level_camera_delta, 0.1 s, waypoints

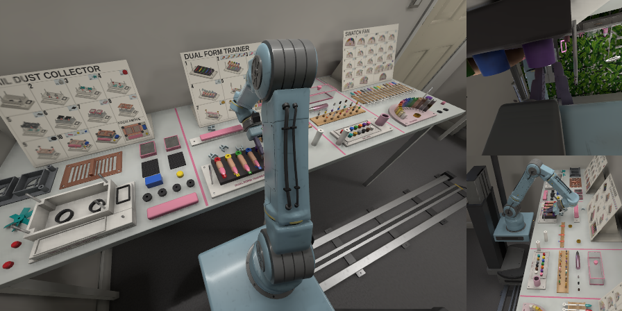R 102 431 406, 34 42 -84, 93 1 38, 14. Base. Camera 502, 0 75 66, 100 0 0

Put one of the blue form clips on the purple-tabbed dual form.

R500503500500500500495 B500500500
